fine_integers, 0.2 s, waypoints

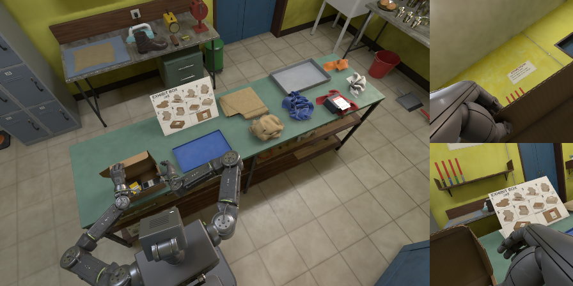R 533 -77 1018, 62 59 -52, 72 -68 10, 49, tips 13 9 105, 17 70 106, 3 70 105, -11 71 102, -22 69 93. L 622 97 1067, 89 -25 -40, -40 3 -92, 0, tips 14 -35 103, 19 -45 106, 4 -45 105, -11 -45 103, -23 -44 92. Base. Camera -109 -87 2177, 47 -24 -85, -48 -88 -1
53309,-7720,101815,-22665,-10474,-13345,4884,1256,858,10473,1748,7006,10573,332,6998,10533,-1082,7081,10233,-2202,6932,9315,62177,9657,106709,-13973,16992,-11855,0,1387,-3533,10294,1899,-4485,10584,436,-4517,10500,-1146,-4480,10279,-2284,-4437,9210,0,0,0

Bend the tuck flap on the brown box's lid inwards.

53484,-7705,101744,-22674,-10467,-13339,4902,1265,781,10472,1752,7029,10573,330,7056,10530,-1086,7146,10231,-2359,7223,9199,62918,9476,104246,-11912,15062,-13254,0,1696,-6145,8827,1553,-2585,9642,438,-3676,10103,-962,-3852,10031,-2227,-4113,9101,7,7,3
